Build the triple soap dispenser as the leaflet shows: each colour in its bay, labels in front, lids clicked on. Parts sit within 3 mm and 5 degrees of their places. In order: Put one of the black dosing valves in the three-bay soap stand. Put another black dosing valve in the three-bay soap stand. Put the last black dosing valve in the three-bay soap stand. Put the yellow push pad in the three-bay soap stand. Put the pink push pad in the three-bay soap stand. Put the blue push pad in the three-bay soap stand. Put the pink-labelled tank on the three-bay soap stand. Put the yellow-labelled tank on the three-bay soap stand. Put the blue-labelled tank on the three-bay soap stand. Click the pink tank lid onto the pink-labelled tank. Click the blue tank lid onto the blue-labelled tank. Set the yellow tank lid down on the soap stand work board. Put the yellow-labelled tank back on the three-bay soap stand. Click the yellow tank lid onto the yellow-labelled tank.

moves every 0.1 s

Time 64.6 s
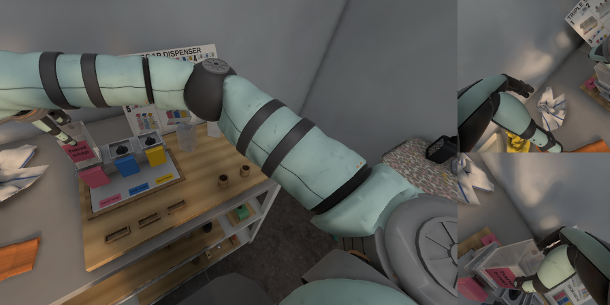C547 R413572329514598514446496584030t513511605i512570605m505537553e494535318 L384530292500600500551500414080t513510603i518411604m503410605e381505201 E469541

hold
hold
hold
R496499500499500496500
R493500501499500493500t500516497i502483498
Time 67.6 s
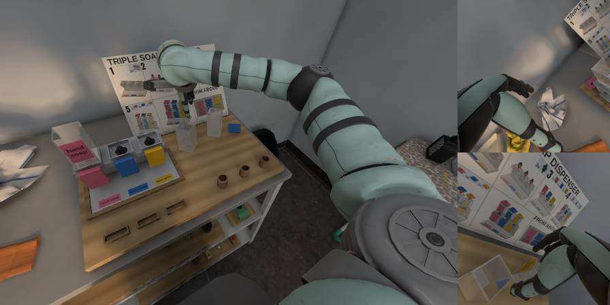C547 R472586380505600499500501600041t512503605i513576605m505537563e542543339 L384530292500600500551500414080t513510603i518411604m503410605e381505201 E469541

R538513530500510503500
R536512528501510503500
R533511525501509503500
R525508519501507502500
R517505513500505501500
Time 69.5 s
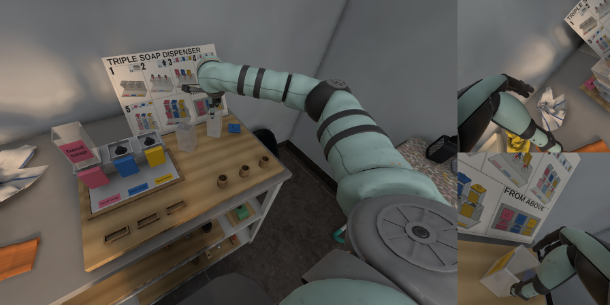C547 R490598395500600500517500599041t512503605i513576605m505537563e554550339 L384530292500600500551500414080t513510603i518411604m503410605e381505201 E469541

R501512499t500504500i500495500
R500506499501500500500
R501502499i500495500
Rt500503500i500495500
R501499499t500503500i500495500
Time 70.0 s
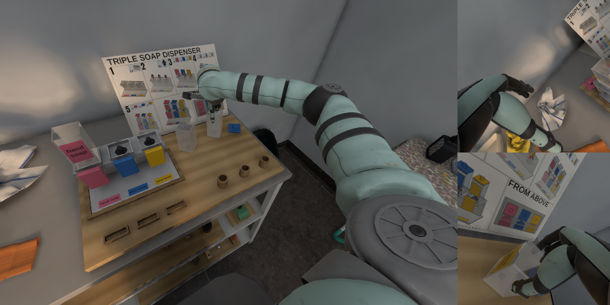C547 R490602395500600501518499598034t512507605i513570605m505537563e554552338 L384530292500600500551500414080t513510603i518411604m503410605e381505201 E469541

Rt500503500i500500499
R501498499t501505500i501494500m500500499
R500493499t501513499i501486499m500500497
R500486498500499500500t501520498i502479497
R498477496500496500500m500500497
R495468494500492499500t501522497i502479496m500500497
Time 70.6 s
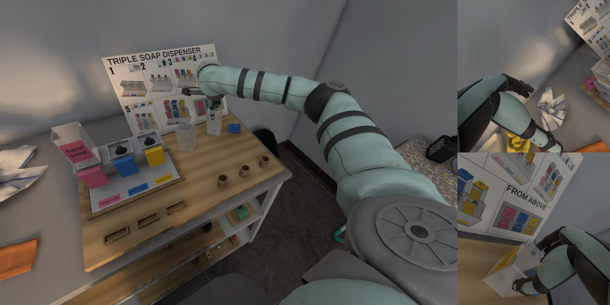C547 R490597394500600501515499599031t513508605i513567605m505537560e555550338 L384530292500600500551500414080t513510603i518411604m503410605e381505201 E469541

R491460489501486499500t501522496
R488455484501480499500m500500497
R486455482501477499500
R485459482501475499500
R484471481501474499500m500500498
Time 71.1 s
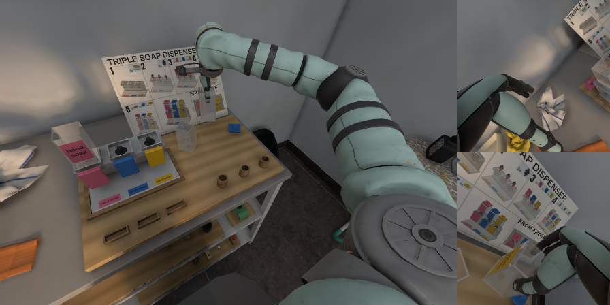C547 R484577388502600503483497599031t513509604i513567605m505537556e558541338 L384530292500600500551500414080t513510603i518411604m503410605e381505201 E469541

R483482480502474499500
R484489481502474499500
R484492481501474500500m500501498
R484494480501474500500
R484495480502474500500
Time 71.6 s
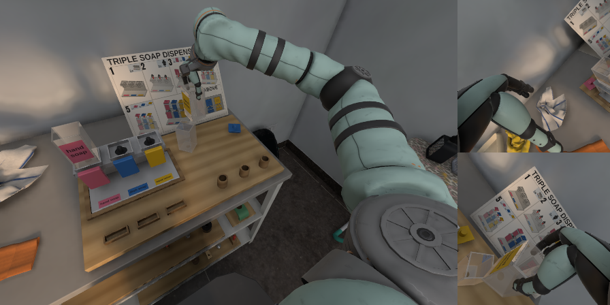C547 R473569377501600508434495575031t513509604i513567605m505538553e559542338 L384530292500600500551500414080t513510603i518411604m503410605e381505201 E469541

R484494480502474501500
R485494480501474501500
R485495481501474501500
R484494481502474501500
R484494480502474501500
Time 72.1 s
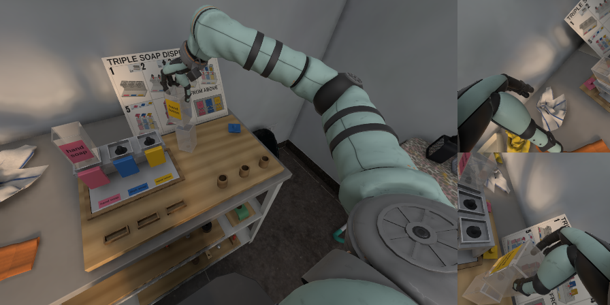C547 R464567366495599511406492534031t513509604i513567605m505538553e557546338 L384530292500600500551500414080t513510603i518411604m503410605e381505201 E469541

R485494480501474502500
R485494481501474502500
R485495481501473502500
R485497481501473502500
R485499481502474502500
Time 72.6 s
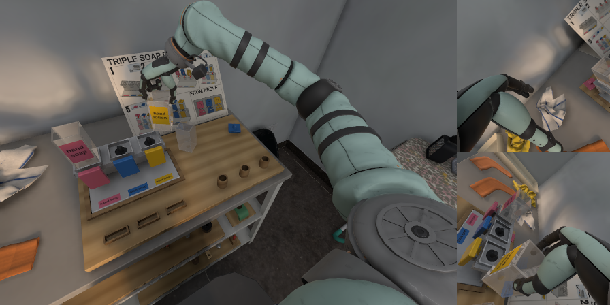C547 R455565356487599508402489484031t513509604i513567605m505538553e548550339 L384530292500600500551500414080t513510603i518411604m503410605e381505201 E469541

R485502482501476502500
R487504484501478502500
R490505487501483501500
R494503490500489501500
R498501494500494501500
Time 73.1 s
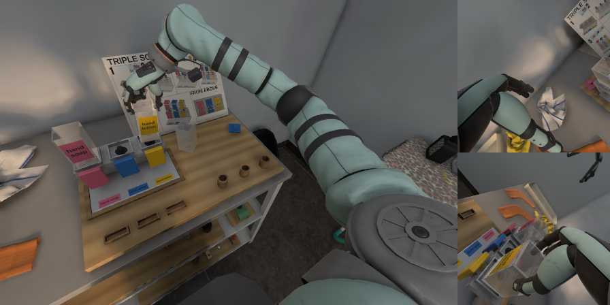C547 R448567349482598505414487451031t513509604i513567605m505538553e539554338 L384530292500600500551500414080t513510603i518411604m503410605e381505201 E469541

hold
hold
R501498500
hold
R501499499
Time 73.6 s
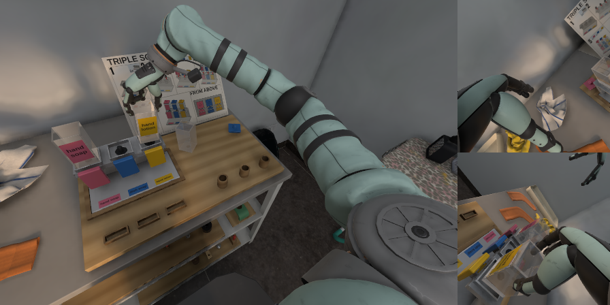C547 R448568348482598504415486448031t513509604i513567605m505538553e538554338 L384530292500600500551500414080t513510603i518411604m503410605e381505201 E469541

R501504499500500501500
R501508499501501502500
R503505498
R505501498
R503501499500500499500
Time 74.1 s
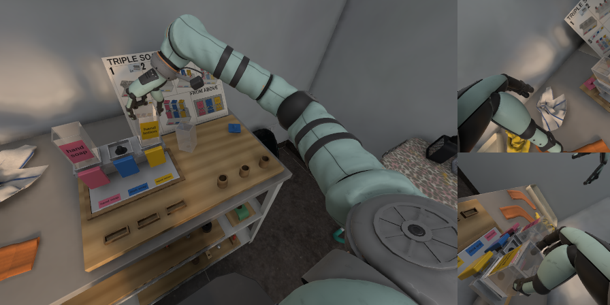C547 R449571348480598505415485449031t513509604i513567605m505538553e540557338 L384530292500600500551500414080t513510603i518411604m503410605e381505201 E469541

R500502500499500497500
R495502501498500493500t503521497
R491502502498500490500
R493501501499500493500
R498499499500500497500
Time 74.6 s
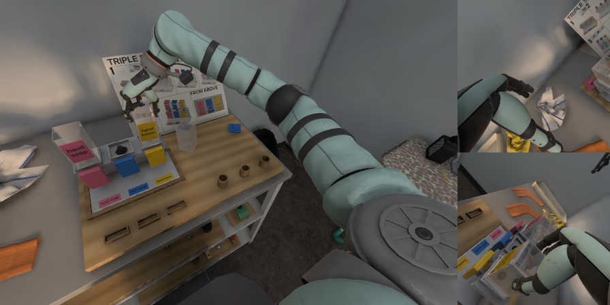C547 R446573349492600502414494449031t514509604i513567605m505538553e534553338 L384530292500600500551500414080t513510603i518411604m503410605e381505201 E469541

hold
Rt501522497
hold
hold
R497500501499500496500 L493499495
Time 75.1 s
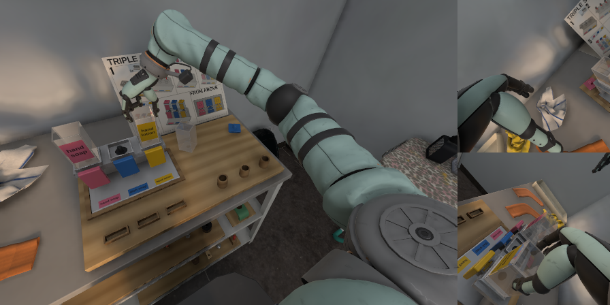C547 R446573349492600502414494449031t514509605i513567605m505538553e533553338 L384530292500600500551500414080t513510603i518411604m503410605e381505201 E469541

R493501502498500493500t500516498i501484497 L485499490
R495501500499500495500t500506500i500494500 L476499484
R499500499t500499500i500501500 L471499482
Rt500499500i500501500 L476498484
R502498499t500498500i500502500 L484498489
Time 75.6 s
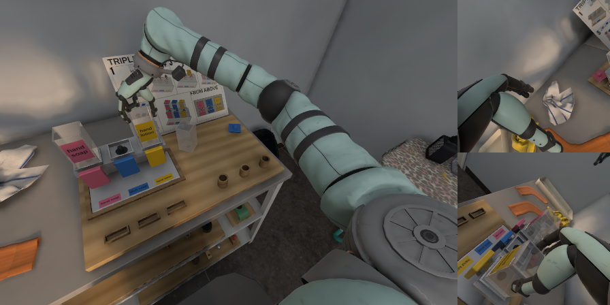C547 R444574349499600501414499449035t513507605i513569605m505538553e528550337 L371530284500600500551500414080t513510603i518411604m503410605e379510194 E469541

R502495500t500498500i500502500 L493498495
R501490500t500495500i500506500m500500501 L499499499
R501482499t500496500m500499505
R502477500t500498500m500498506
R506483503502496501500m500499506
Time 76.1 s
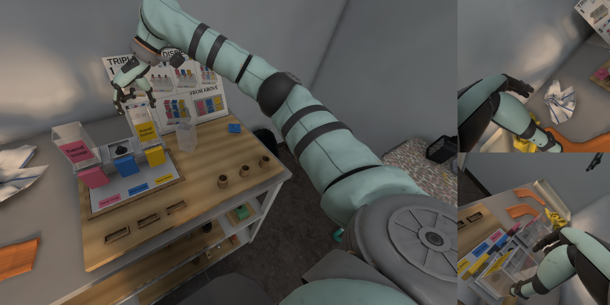C547 R444566350498600501414499448041t513503605i513575605m505536558e527546337 L369531284500600500551500414080t513510603i518411604m503410605e379510193 E469541

R511491507505491503500m500500505
R515495512507487505500
R519496517508484507500t499500500 L502498500
R522497519509481508500m500500501
R524500520510480509500
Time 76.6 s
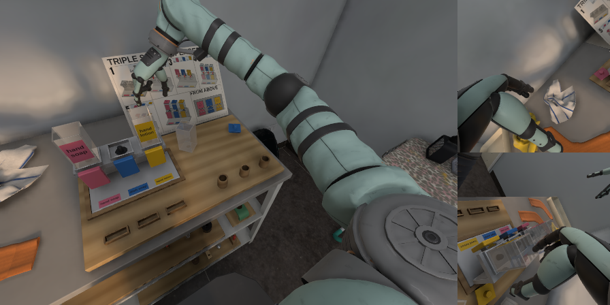C547 R453564358484598513433499426041t513503605i513575605m505537562e531547338 L369530284500600500551500414080t513510603i518411604m503410605e379510193 E469541

R524509520509479511500
R523518520508480511500
R521530519506482510500
R518539517505484508500
R516540514504486507500
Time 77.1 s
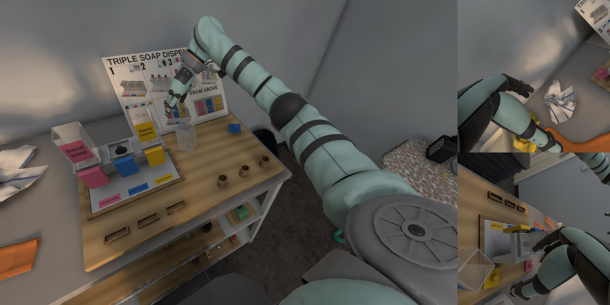C547 R463580369461591515463499407041t512503605i513575605m505537562e536558338 L369530284500600500551500414080t513510603i518411604m503410605e379510193 E469541

R514536511503489507500
R511527508503491506500
R508519505502494504500
R505509502
R502502500500499500500
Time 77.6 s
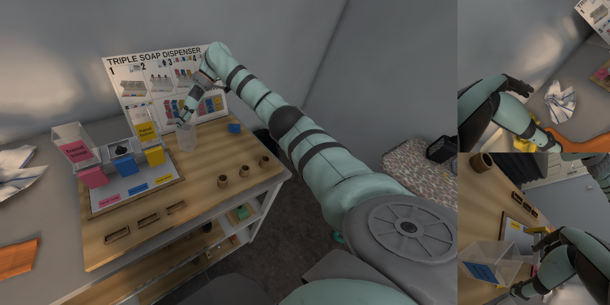C547 R467591373452587512474499403041t512503605i513575605m505537562e537565336 L369530284500600500551500414080t513510603i518411604m503410605e379510193 E469541

hold
hold
R500506499501501500500
R500515499
R501518499501501500500
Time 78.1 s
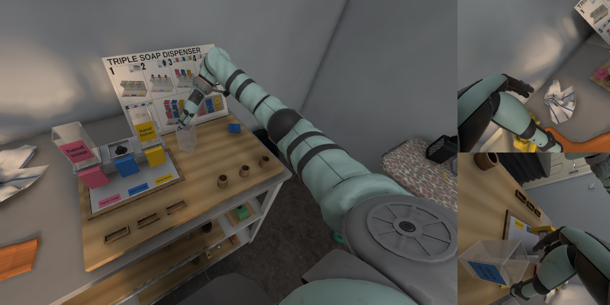C547 R466596373452587513474500403041t512503605i513575605m505537562e537567336 L369530284500600500551500414080t513510603i518411604m503410605e379510193 E469541

R502518499t500501500i500498500
R501512499t500504500i500496500
R501507498i500496500
R501503498i500496500
Rt500503500i500495500
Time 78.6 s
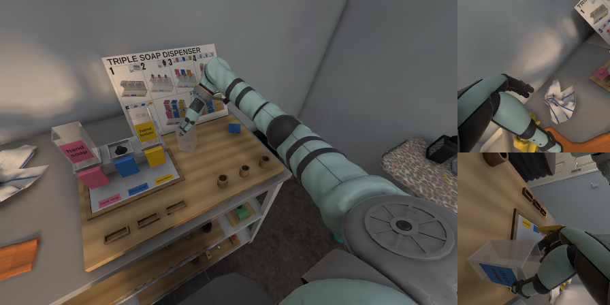C547 R467602373452587514474501404035t512506605i513571605m505537562e537571335 L369530284500600500551500414080t513510603i518411604m503410605e379510193 E469541

R501498499t500503500
Rt500503500i500495500
hold
Rt501511499i501489499m500500498
R501495499t501519498i502482497m500500497
R501490499t501521497i502480496
R500482498500502500500t501522497i502478496m500500497
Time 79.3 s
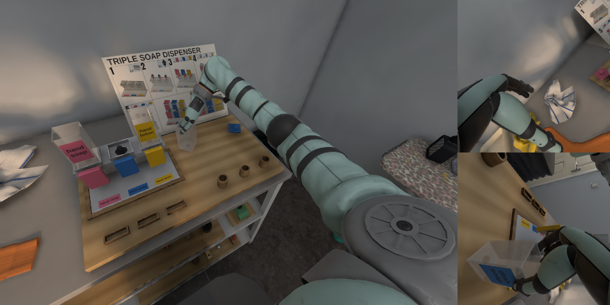C547 R466600373452587514474501404031t513508605i513567605m505537560e537570335 L369530284500600500551500414080t513510603i518411604m503410605e379510193 E469541

R499472496500505500500m500500497
R497463494499509500500
R494455491498514500500m500500497
R492450489498517500500e511480505
R491448488499518500500
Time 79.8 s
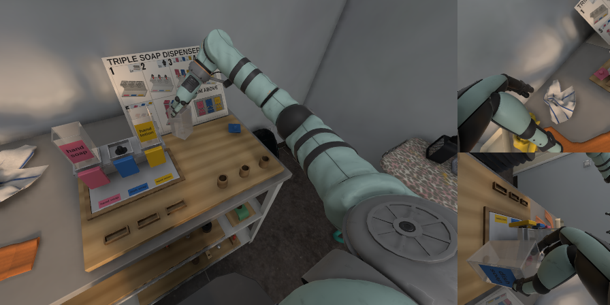C547 R463579370456587522454499411031t513508605i513567605m506537555e543563337 L369531284500600500551500414080t513510603i518411604m503410605e379510193 E469541

R490449488499518500500m500500498
R490449489498518500500
R490448489498519500500
R490449488498519501500
R490455487498521501500m500501499
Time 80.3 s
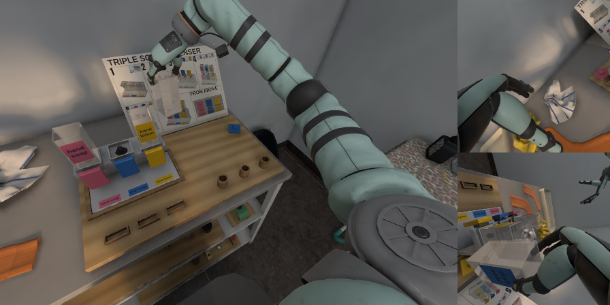C547 R458552364467588533426498433031t513508605i513567605m506537554e544549339 L369531284500600500551500414080t513510603i518411604m503410605e379510193 E469541

R488465486498523501500
R487477485498525502500
R487487485498526502500
R486494485498527501500
R486496485498527501500
